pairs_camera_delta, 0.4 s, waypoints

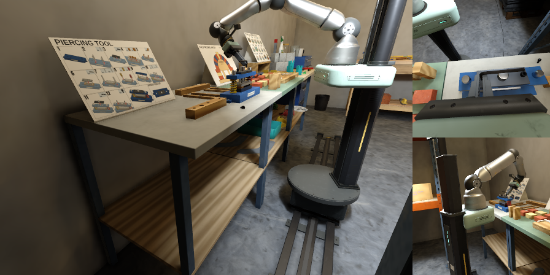R 190 -370 1010, 61 79 -9, -54 33 -78, 6. Base. Camera 1020, -3 -93 -38

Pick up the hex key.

position x=+0 y=+8 z=+2 rotation rx=+0.1 ry=+0.2 rz=-0.4 grip=-1 | base forward=+0 left=+0 turn_left=+0.0
